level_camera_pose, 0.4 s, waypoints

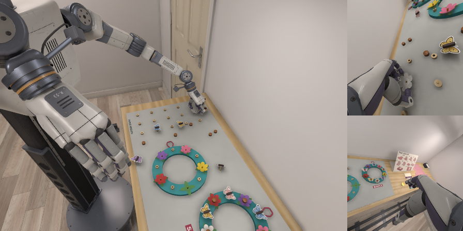R -138 294 222, 0 100 0, 87 0 -50, 96, tips 15 -12 123, 21 106 124, 4 106 125, -13 107 122, -28 104 102. L 135 781 879, 0 100 1, -73 -1 68, 30, tips 16 -16 107, 16 -78 107, 7 -43 74, -10 -40 66, -22 -39 60. Base. Camera 800, 0 68 73, 100 0 0
R466573305500600500587500450096t500500500i500500500m500500500r500500500l500500500 L534695470500600501427499568030t500500500i500500500m500500500r500500500l500500500 B500500500

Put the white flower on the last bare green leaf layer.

L534695470500600501427499568021t501495499i500505500r500500499
